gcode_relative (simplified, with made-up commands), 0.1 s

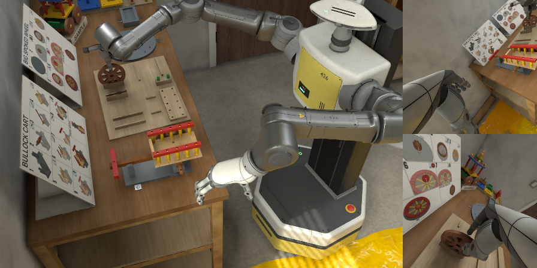R 725 -546 122, 0 0 -100, -18 -98 0, 11, tips 15 31 134, 17 70 135, 7 47 80, -11 43 71. L 688 320 293, 0 0 -100, -86 52 0, 104, tips 9 10 133, 25 -112 135, 7 -113 135, -11 -113 131. Base. Camera 996 826 1174, -29 -60 -74, -88 47 -3

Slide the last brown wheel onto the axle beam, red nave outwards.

T1 G91 G1 X0.0 Y0.0 Z0.0 A0.0 B0.0 C0.0 S5.2
T1 M100 (thumb) 0.0 1.0 0.0
T1 M100 (index) 0.0 -2.0 0.0
